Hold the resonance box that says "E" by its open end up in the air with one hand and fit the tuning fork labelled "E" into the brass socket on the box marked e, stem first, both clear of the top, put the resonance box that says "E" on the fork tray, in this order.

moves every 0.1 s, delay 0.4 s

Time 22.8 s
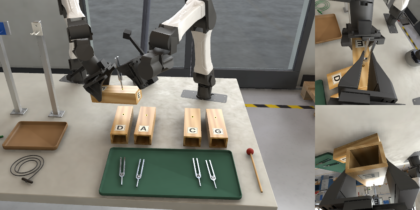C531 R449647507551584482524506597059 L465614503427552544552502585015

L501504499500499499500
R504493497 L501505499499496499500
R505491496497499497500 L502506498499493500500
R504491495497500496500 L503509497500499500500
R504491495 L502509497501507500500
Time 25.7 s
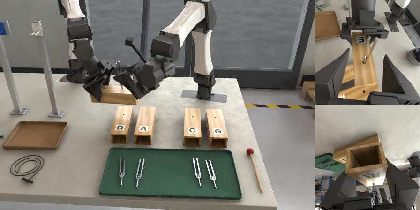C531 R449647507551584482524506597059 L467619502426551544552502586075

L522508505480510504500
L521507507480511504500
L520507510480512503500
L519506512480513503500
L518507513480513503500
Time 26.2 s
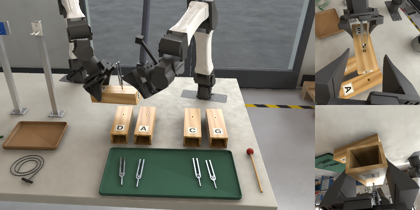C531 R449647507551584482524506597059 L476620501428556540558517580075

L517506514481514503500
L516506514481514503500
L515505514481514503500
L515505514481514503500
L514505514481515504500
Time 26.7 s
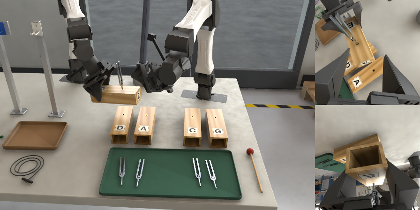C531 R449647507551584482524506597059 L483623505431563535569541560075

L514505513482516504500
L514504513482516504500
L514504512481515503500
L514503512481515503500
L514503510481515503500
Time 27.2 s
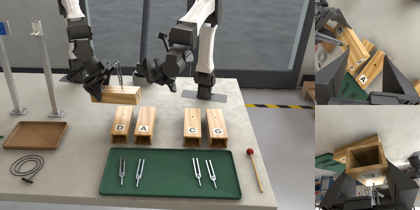C531 R449647507551584482524506597059 L489625511435569531576558530075

L514503509482515504500
L514504508482515503500
L514504508481515503500
L515504505481514503500
L515503504481513503500
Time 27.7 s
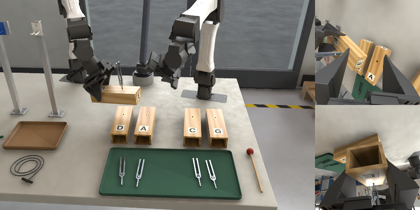C531 R449647507551584482524506597059 L495626515437573526575566496075

L514503503481513503500
L514503502481513503500
L514503501481513503500
L513503500481514503500
R509492497497497497500 L512503499481514503500
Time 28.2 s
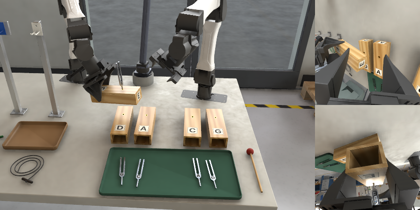C531 R449647507551584482524506597059 L501628518438576519568564463075

R519489498497493497500 L511503498481514503500
R528487498497488497500 L510503498480514503500
R537488500497484497500 L509502497480514502500
R540490503498482498500 L508502496480513502500
R540491505499482498500 L508501495481513502500
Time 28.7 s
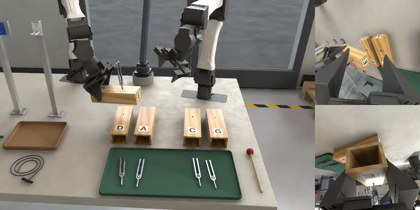C531 R450647508551584482523506597059 L507629518437577510554553435075

R538491505499483498500 L507501496481514502500
R534490504499485498500 L506501495481514502500
R529491503499487498500 L505501495481514502500
R525491502499489498500 L503501495482513502500
R519493501499492498500 L501500496484512502500
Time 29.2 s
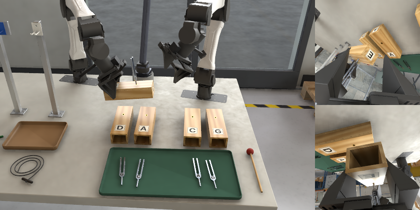C531 R463644509554584494501507600059 L510629517435576501537533413075

L500499497486512502500
L499499498488511502500
R506494499 L499499498490509501500
L499499499493507501500
hold
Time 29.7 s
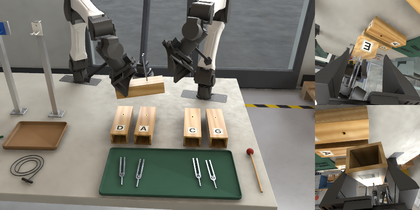C531 R472643511553584502486507599059 L511629515432573495518510402075

hold
L499501501499501500500
hold
hold
L491507500501501499500
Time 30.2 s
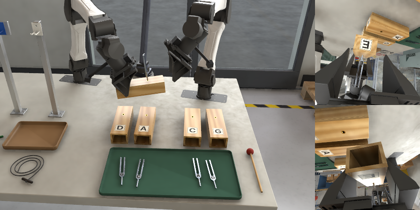C531 R472643511553584502485507599059 L511629514431572494507499400075

L482514500502501499500
L475519499502501498500
L474519498501501498500
L477517498
L481514498
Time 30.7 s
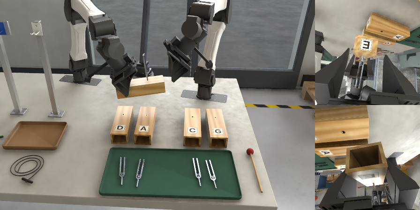C531 R472643511553584502485507599059 L509630515431572495506499400075

L485512499
L488509499
L492507500
hold
hold
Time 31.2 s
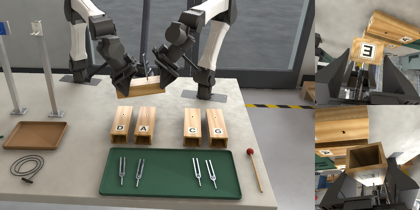C531 R472643511553584502485507599059 L500636514432573496505500400075

hold
L500502500501500499460
L500502500501500499460
L499501501500500499460
L499501500500500499490
R506495500499498497515 L500500499500500500490
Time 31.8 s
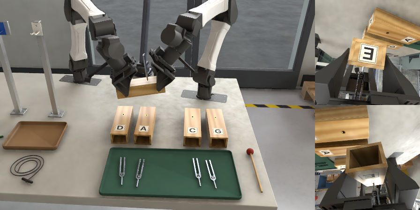C531 R472643511553584502485507599059 L497638514432573496505500400075

L500500499500500500490
hold
L498500498499500500500
R503494499
R496488496499500498500
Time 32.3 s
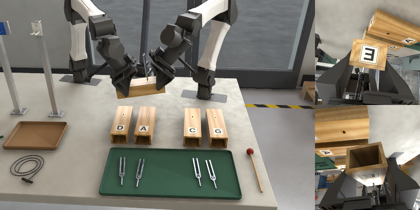C531 R472643511554584502485507599070 L497639514432574497505501400060

R487482495499501498500
R478478494
R472476495
R470477496
R472479498499500500500 L498498498499500502500
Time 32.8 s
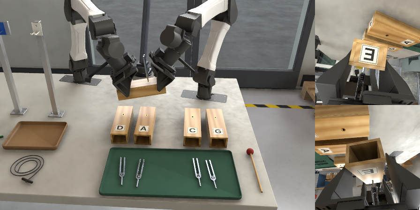C531 R472641510555584502485508599074 L498639514434575497505501400060

R475481498 L499500492499496502500
R479484498 L501502485499492502500
R486489498 L502504475497486502500
R492493499 L503504467496483502500
L503504463496480503500
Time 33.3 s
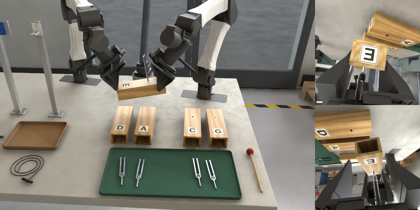C531 R461633508555583501486508599074 L498639514434575497506501400060

R499495500 L504504460497479503500
L504504459497478503500
L505503458497478503500
L505501458496478503500
L505499458496478503500
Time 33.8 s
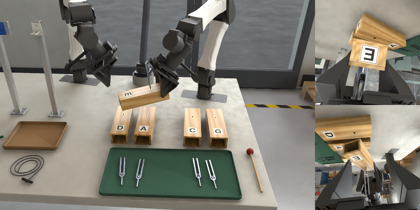C531 R455630508555584501486508599074 L500643505436575484525500403060

L506499458496477503500
L507500459496477502500
L507499458496477503500
L507498457496478503500
L506497457496478503500
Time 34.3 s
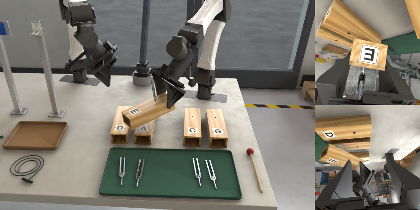C531 R455630508555584501486508599074 L504646490445575463555499416060

L506497456495477503500
L506497456495477502500
L507499456495477502500
L507499456495477502500
L506499458495478502500
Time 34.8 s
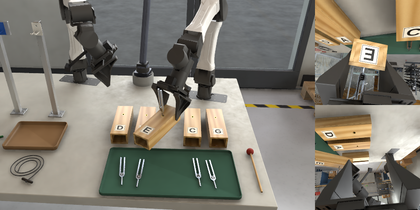C531 R455630508555584501486508599074 L508650475460575447579499439060

L505499460495480502500
L505499463494482502500
L504503467494484502500
L502507472495487501500
L501511480
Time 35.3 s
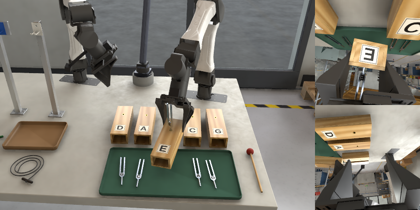C531 R455630508555584501486508599074 L512653461480575436595498468060

L502512486496495501500
L500506490
hold
hold
hold
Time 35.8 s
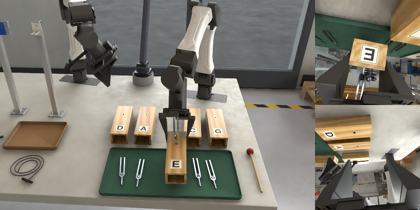C531 R455630508555584501486508599074 L515659451494574433599497488060

L494495490494499503500
L489496489492499504500
L489496487491498505500
L489495487491498505500
L491497488
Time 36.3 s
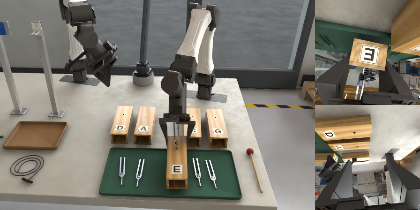C531 R455630508555584501486508599074 L514663451495574433599497489060

L494500490
L497502492
L498503494497500501500
L498505497498500500500
L498506499500500500500
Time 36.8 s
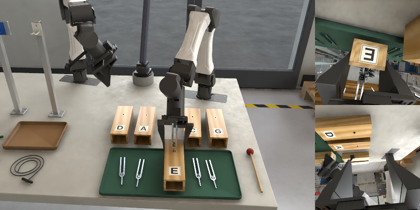C531 R455630508555584501486508599074 L511664449493570429600501491060

L500507500
hold
hold
hold
L500506502501500500515
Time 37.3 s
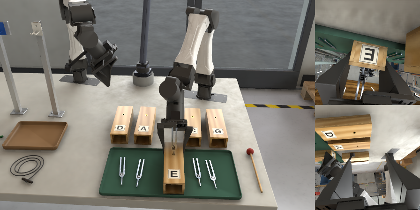C531 R455630508555584501486508599074 L511667448493569428600501491060

hold
hold
hold
L500501504
L500493509
L500483515500500499500
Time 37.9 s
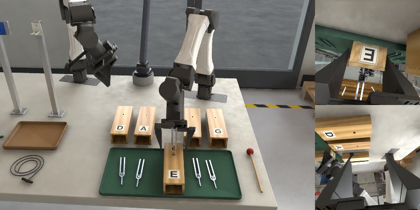C531 R455630508555584501486508599074 L511667448493569428600501491075

L499472522
L499467526499500500500
L500466529
L501469530
L501473529
L500477526
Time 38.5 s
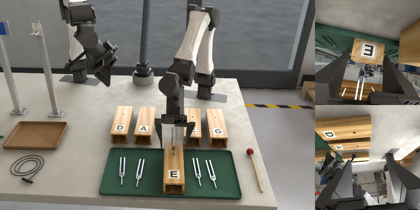C531 R455630508555584501486508599074 L511663452493569428600501491075

L500480521500499500500
L500484515
L500489508
hold
hold
